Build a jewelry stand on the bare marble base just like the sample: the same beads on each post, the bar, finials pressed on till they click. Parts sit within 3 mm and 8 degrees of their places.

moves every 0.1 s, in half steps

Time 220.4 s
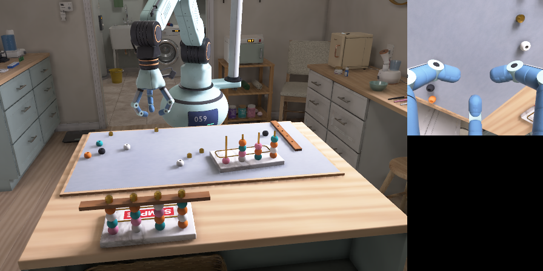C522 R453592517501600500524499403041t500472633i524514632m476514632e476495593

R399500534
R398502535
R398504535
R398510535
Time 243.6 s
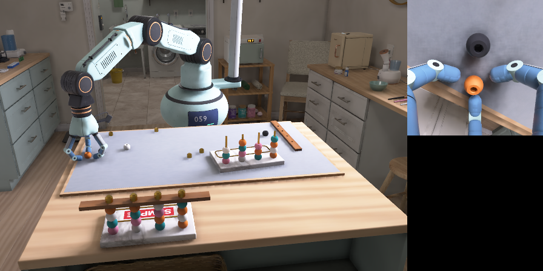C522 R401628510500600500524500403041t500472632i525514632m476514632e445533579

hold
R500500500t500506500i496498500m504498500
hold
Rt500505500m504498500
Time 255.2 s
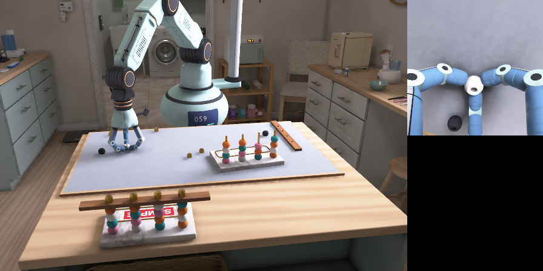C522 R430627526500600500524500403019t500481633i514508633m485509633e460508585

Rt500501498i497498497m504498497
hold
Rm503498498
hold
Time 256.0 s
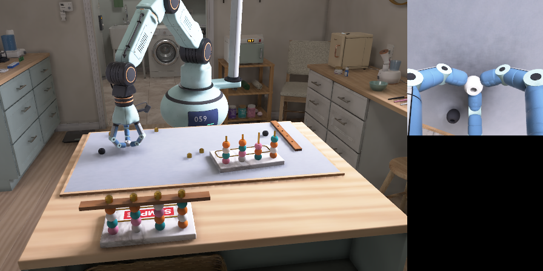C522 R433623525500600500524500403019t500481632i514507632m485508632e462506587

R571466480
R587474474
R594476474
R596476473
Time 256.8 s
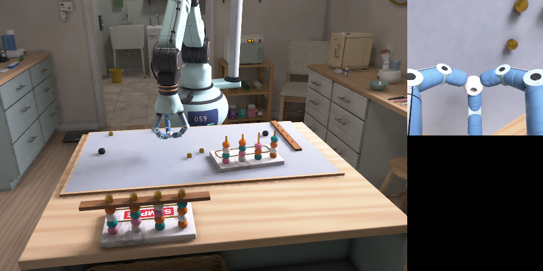C522 R472611514499600500524500403019t500481632i514507632m485508632e483501586

R596478473
R594478471
R594476471500500497500
R597476471
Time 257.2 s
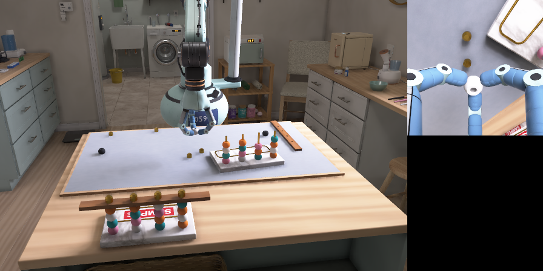C522 R493606508499600500524501403019t500481632i514507632m485508632e492503584

R596478473
R596478473
R594478471
R594478471
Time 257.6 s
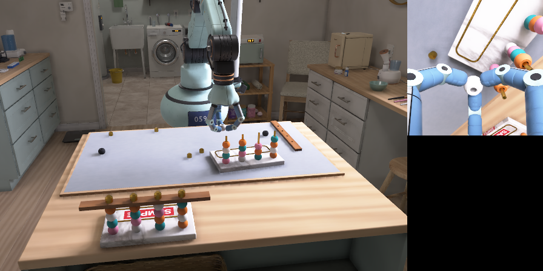C522 R514601502500600501524501403019t500481632i514507632m485508632e502507582

R591478474
R590478475
R577482478
R559488481
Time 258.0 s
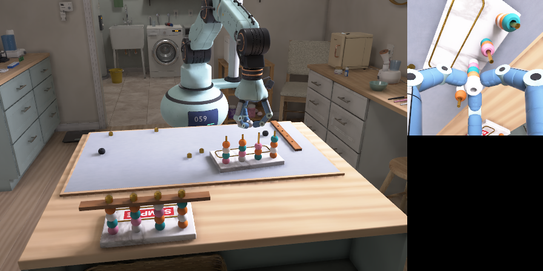C522 R533596496499600501524501403019t500481632i514507632m485508632e511516578

R537492489
R516496495
hold
hold
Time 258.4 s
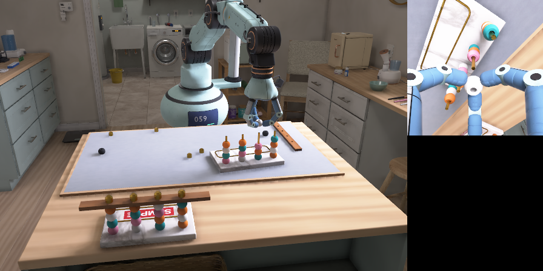C522 R538595494500600500524500403019t500481632i514507632m485508632e513520576

R502510503
R505520506
R504520505
R500516500
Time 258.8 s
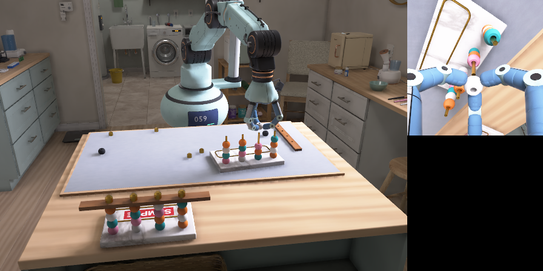C522 R539598495500600500524500403019t500481632i514507632m485508632e514519577

R499514498
R500512500
R500514500
R500516500
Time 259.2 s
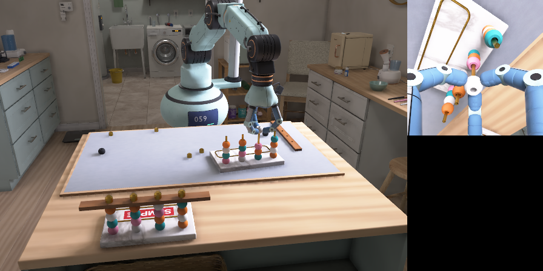C522 R539601495500600500524500403019t500481632i514507632m485508632e514520576

R500522500
R500526500
R500528500
R500526500
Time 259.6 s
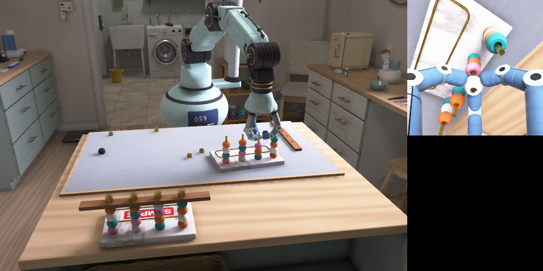C522 R539607495500600500524500403019t500481632i514507632m485508632e514522575

R500520500
R500514500
hold
hold
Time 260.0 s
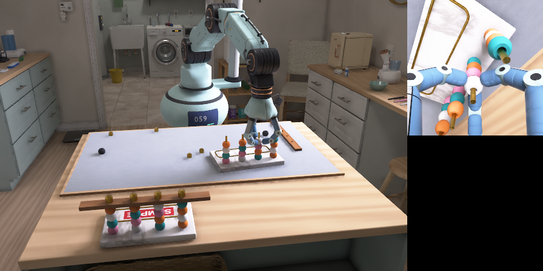C522 R539610495500600500524500403019t500481632i514507632m485508632e514523575

hold
Rt500501500i498499499m502499499
Rt500500499i499500500m501500500
Rt500498500i502501500m498501500
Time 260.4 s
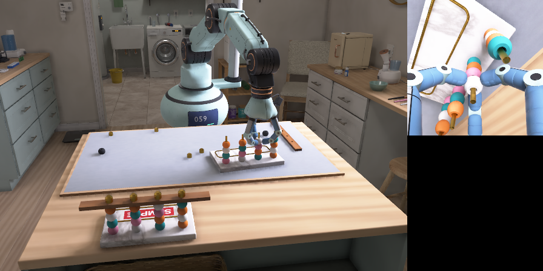C522 R539610495500600500524500403020t500480632i514507633m484509633e514523575

Rt500496500i504502500m496502500
Rt500489501i511507500m490506500
Rt500489501i512508500m489507500
Rt500493500i509506500m492505500
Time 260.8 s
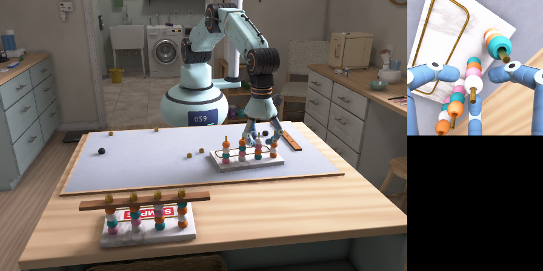C522 R539610495500600500524500403043t500469633i525514633m475514633e514523575

Rt500497500
R500486500
R500460500
R506438511500494500500
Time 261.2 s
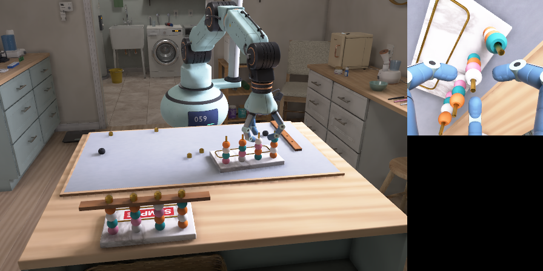C522 R539604495500600500524500403048t500468633i527516633m473516633e514522576

R516430526500482500500
R525442539500472500500
R530462545500466500500
R533480548500464500500
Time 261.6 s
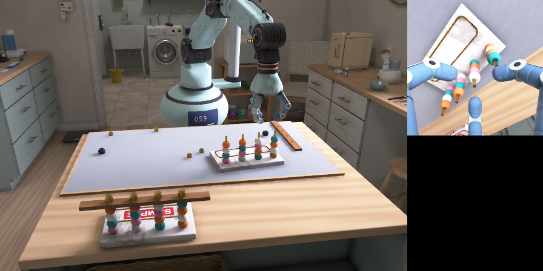C522 R545593504500600500545500411048t500468633i527516633m473516633e515511583

R531490549501464502500
R533494551501464502500
R531498549500464500500
R534498550500464500500
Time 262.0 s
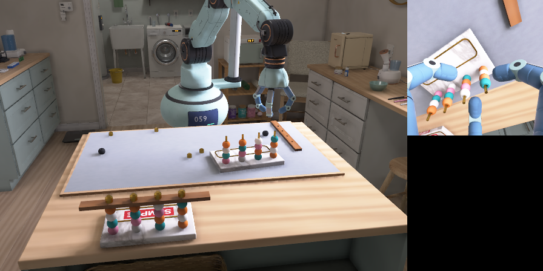C522 R552592515500600499568500426048t500468633i527516633m473516633e518503590

R534500550500464500500
R534500550502464499500
R533500551503464500500
R531502549501464502500
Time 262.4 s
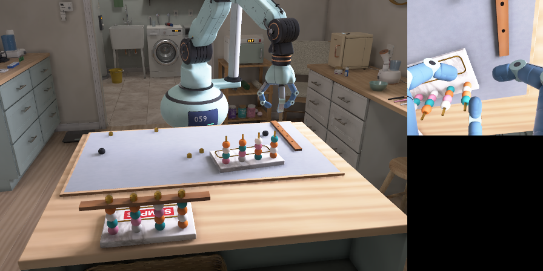C522 R559592526500600500585500448048t500468633i527516633m473516633e520498596

R533504548500464500500
R531508549500464500500
R531510549500464500500
R533514548500464500500
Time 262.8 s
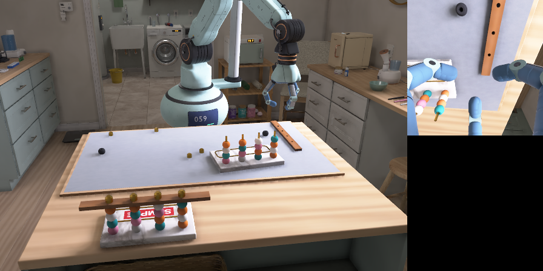C522 R566594537500600499596500474048t500468633i527516633m473516633e522494602

R533520548500464500500
R534532550502464499500
R533546548502466499500
R529562543500468500500
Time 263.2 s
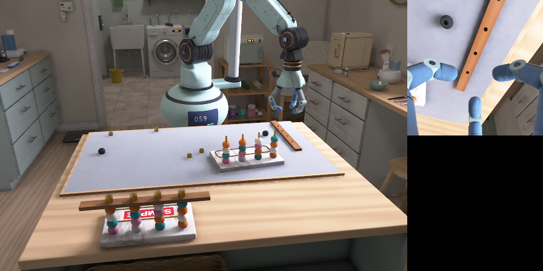C522 R573603548500600500600500500048t500468633i527516633m473516633e526494605

R523576535500474500500
R516578526500482500500
R507566512500492500500
R504544505
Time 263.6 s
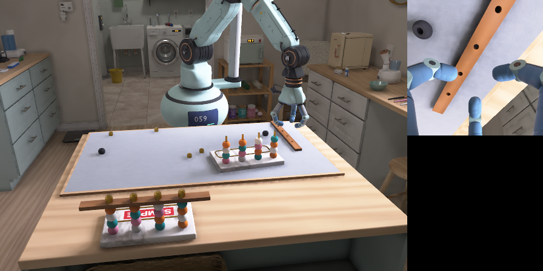C522 R576618552500600500599500512048t500468633i527516633m473516633e532499603

hold
R500502500
hold
hold
R490514503500498500500
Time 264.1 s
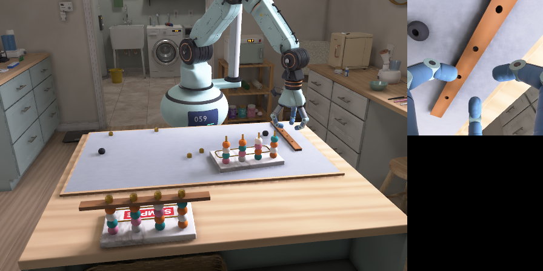C522 R576619552500600500599500511048t500468633i527516633m473516633e532500602

R482528506
R487534506
R496532501
R500524500
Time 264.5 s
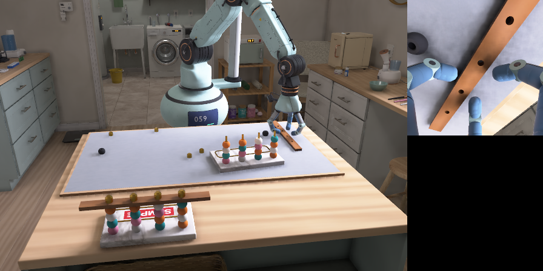C522 R574626553500600500599500512048t500468633i527516633m473516633e533502600

R500514500
hold
hold
hold
Rt500505500i496498500m504498500
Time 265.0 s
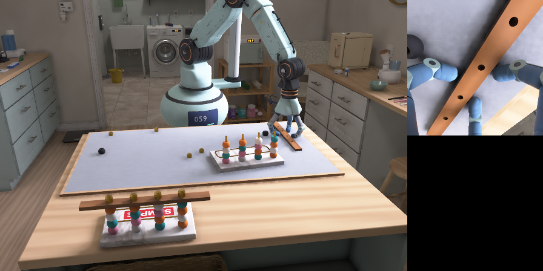C522 R574628553500600500599500512048t500468633i527516633m473516633e534503599

hold
Ri496498500m504498500
Rt500506500i496497500m504497500
Ri496497500m504497500
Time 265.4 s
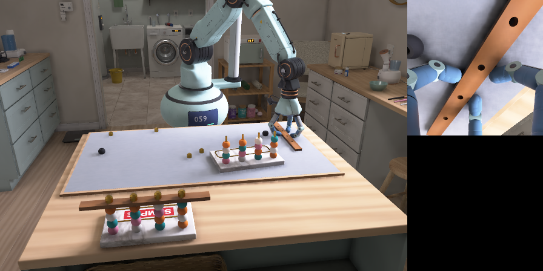C522 R574628553500600500599500512037t500474633i523513632m477513633e534503599

Rt500504500i496497500m504497500
Rt500498500i496497500m500500499
Rt500500499i499499499m501499499
Rt500502498i497498498m504497498
Rt500504498i496498497m505497498
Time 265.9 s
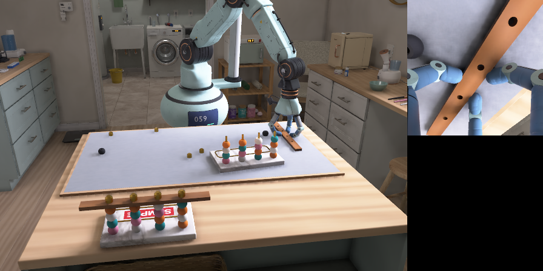C522 R574628553500600500599500512032t500474633i520512633m480512632e534503599

Rt500504498i496497497m505497498
Ri497497498
R500490500t500504499i498497499
R500474500502500499500m501497499
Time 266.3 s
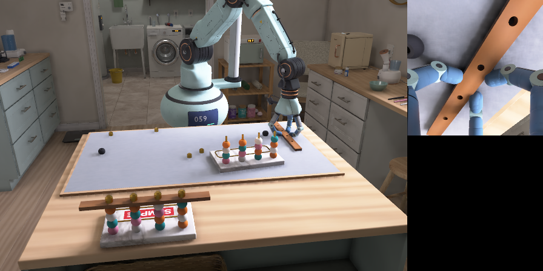C522 R574627553500600500599500512029t500475632i517511631m483511631e533503600

R500452500
R499432498500502500500
R495418491500510500500
R487410480500520500500t500504498i498497499m502497499
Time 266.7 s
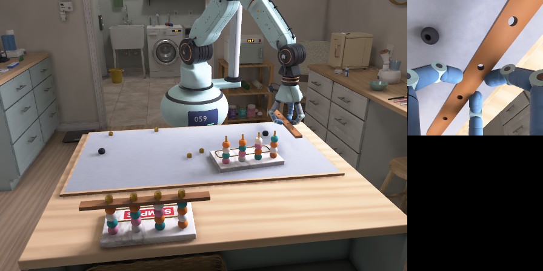C522 R573613552501600500600499509029t500475633i517511632m483511632e529496604

R478418466501528502500
R472438456503532500500
R469456448500536500500
R468470446500536500500
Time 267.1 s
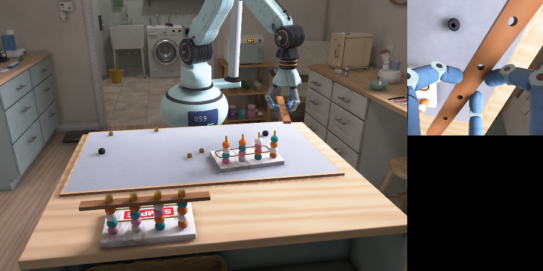C522 R568599543501600500599499485028t500475633i517511632m483511632e523493605

R467478445501536502500
R465486443501536502500
R465492443500534500500
R465494443500534500500
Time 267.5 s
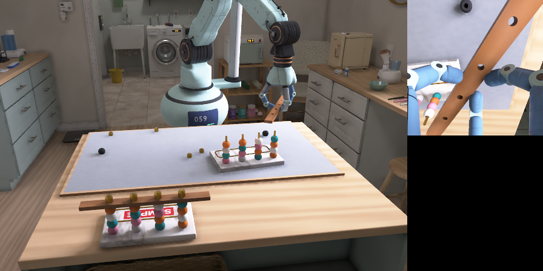C522 R560595531500600501591500459028t500475633i517511632m483511632e520496599

R464496445498536501500
R464498442498536501500
R464500442500536500500
R464502442500534500500
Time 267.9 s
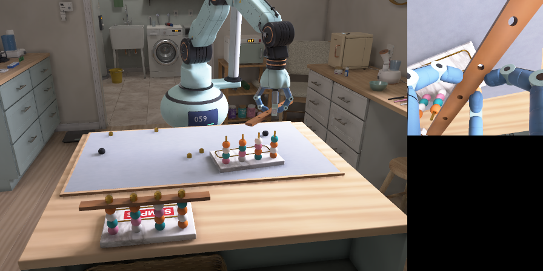C522 R552594518500600501577501436028t500475633i517511632m483511632e518501592

R463502440498536501500
R464500442498536501500
R464500442499536498500
R464500442499534498500
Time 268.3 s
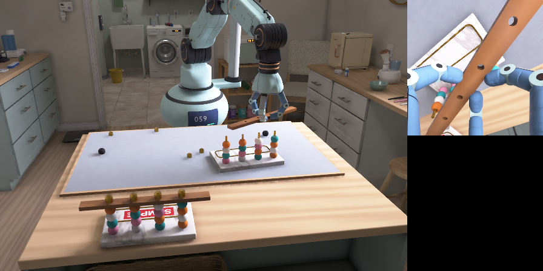C522 R544594505500600501556501417028t500475633i517511632m483511632e515509584

R464502442500534500500
R464502442498536501500
R467502445498534501500
R470502452500530500500
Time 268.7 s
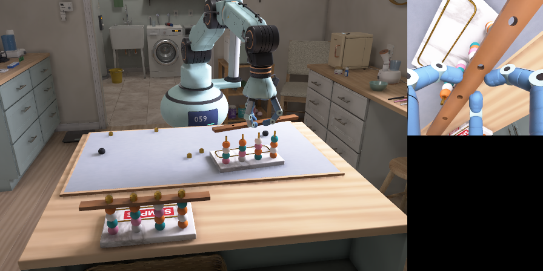C522 R536595493500600501533501405028t500475633i517511632m483511632e513521575

R478504466500520500500
hold
R500500497498502501500
hold
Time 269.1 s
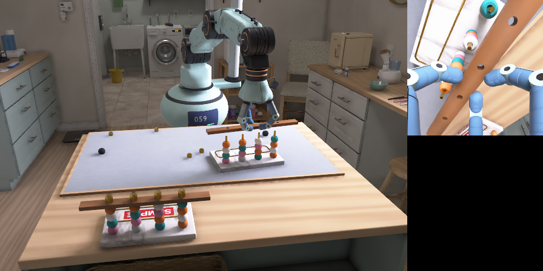C522 R534595488500600501524501403028t500475633i517511632m483511632e512528572

R500500500
R498504507
R496510524
R497514528
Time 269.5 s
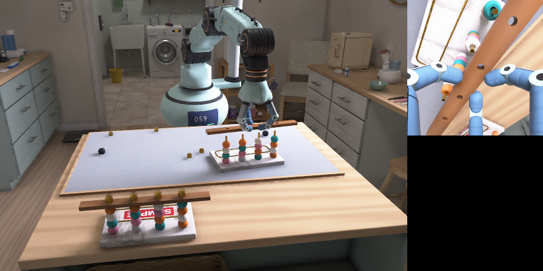C522 R533596490500600501523501403028t500475633i517511632m483511632e511524574

R498516514
R500516503
R502514499501500502500
R500510500
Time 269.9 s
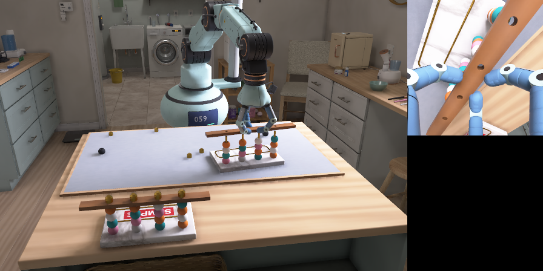C522 R533600492499600501523501403028t500475633i517511632m483511632e511522575

R500508500
R500506500
R500508500
R500510500
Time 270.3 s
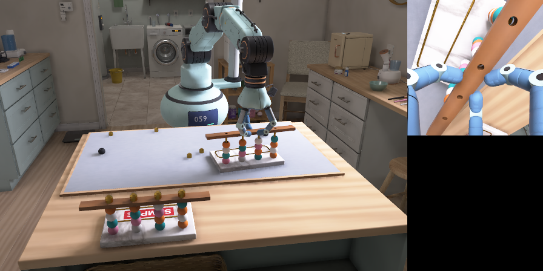C522 R533602492499600501524501403028t500475633i517511632m483511632e511523574

R500512500
R500512500
R500514500
R500512500
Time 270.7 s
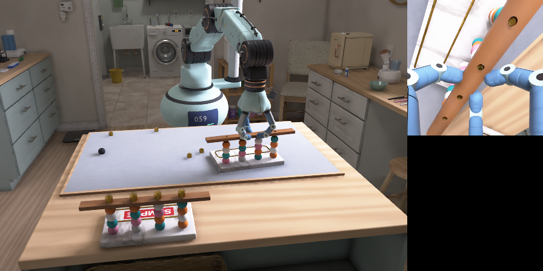C522 R533604492499600501524501403028t500475633i517511632m483511632e512523574

R500508500
R500506500
hold
hold
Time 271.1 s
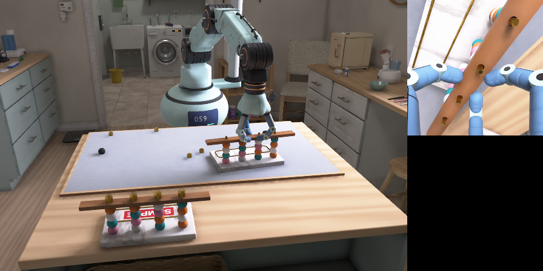C522 R533606492499600501524501403028t500475633i517511632m483511632e512524574

hold
Rt500502500i499498499m501498499
Rt500500499i499500500m501500500
Rt500498500i502501500m498501500
Rt500496500i504502500m496502500
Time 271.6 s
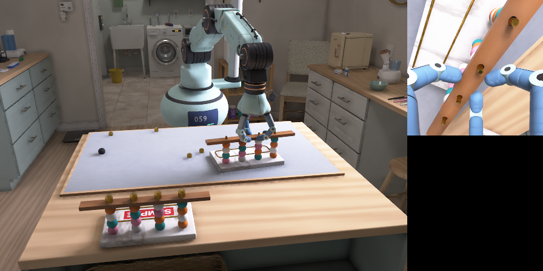C522 R533606492499600501524501403031t500473633i518512632m482512632e512524574

Rt500493501i509504500m491504500
Rt500495500
Rt500499500
hold
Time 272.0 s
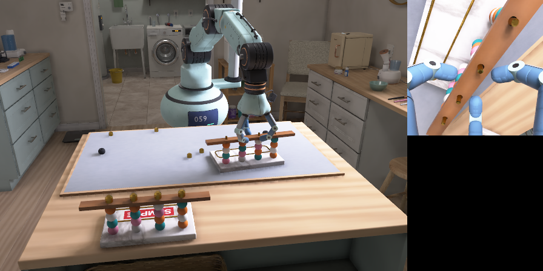C522 R533606492499600501524501403045t500468633i526516632m474516632e512524574

R497486502499498498500i501500501m499500501
R491464507499496498500
R477450516499488498500t500501499
R458454528499478498500
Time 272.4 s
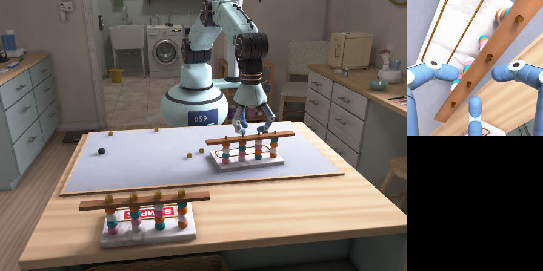C522 R530598495500600500530500405045t500470633i526516633m474516633e510518576

R443464538500470500500
R438480541501468502500
R437492543501466502500
R437498543501466502500
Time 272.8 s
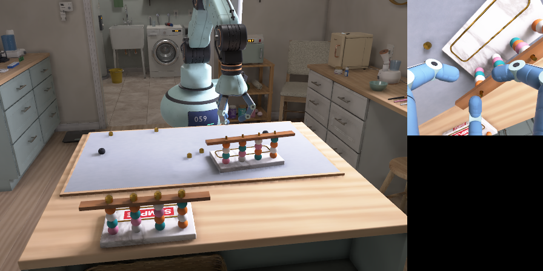C522 R516594504500600500553499415045t500470632i526516633m474516633e503504584

R437504543500468500500
R438514541500468500500
R439528538501468502500
R441548539501468502500
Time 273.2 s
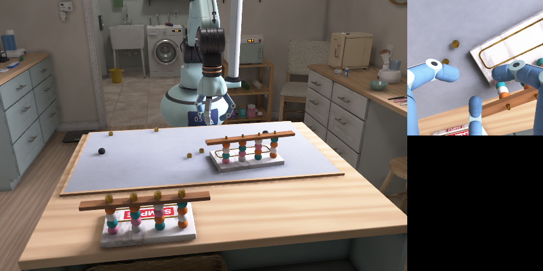C522 R502599513501600500572499431045t500470632i526516633m474516633e497497590

R452566533501474502500
R468574520500482503500
R482570512498490501500
R492560506500496500500
